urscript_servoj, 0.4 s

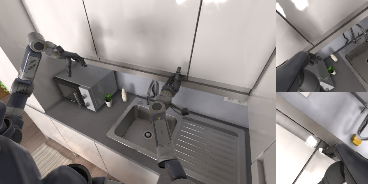R joints 62 94 -85 93 -3 -33 -83, 681 -327 583, 71 -5 70, 70 3 -71, 96, tips 15 -12 123, 21 106 124, 4 106 125, -13 107 122, -28 104 102. L joints 41 103 -40 81 70 -108 34, 532 227 558, 4 -6 -100, -100 2 -4, 96, tips 15 12 123, 21 -106 124, 4 -106 125, -13 -107 122, -28 -104 102. Torso joints 766. Camera 78 -449 949, 67 41 -63, 47 -88 -6
servoj([1.0812, 1.6345, -1.4826, 1.6242, -0.0605, -0.5676, -1.4483]) # right
rq_move(0) # right
set_thumb([0.015, -0.012, 0.123]) # right
set_index([0.021, 0.106, 0.124]) # right
set_middle([0.004, 0.106, 0.125]) # right
set_ring([-0.013, 0.107, 0.122]) # right
set_little([-0.028, 0.104, 0.102]) # right
servoj([0.7104, 1.7930, -0.6916, 1.4163, 1.2305, -1.8889, 0.5860]) # left
rq_move(0) # left
set_thumb([0.015, 0.012, 0.123]) # left
set_index([0.021, -0.106, 0.124]) # left
set_middle([0.004, -0.106, 0.125]) # left
set_ring([-0.013, -0.107, 0.122]) # left
set_little([-0.028, -0.104, 0.102]) # left
set_torso([0.766])

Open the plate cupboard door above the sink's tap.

servoj([1.0727, 1.7204, -1.4701, 1.5986, 0.0291, -0.5587, -1.4591]) # right
rq_move(7) # right
servoj([0.7125, 1.7874, -0.6932, 1.4167, 1.2284, -1.8854, 0.5832]) # left
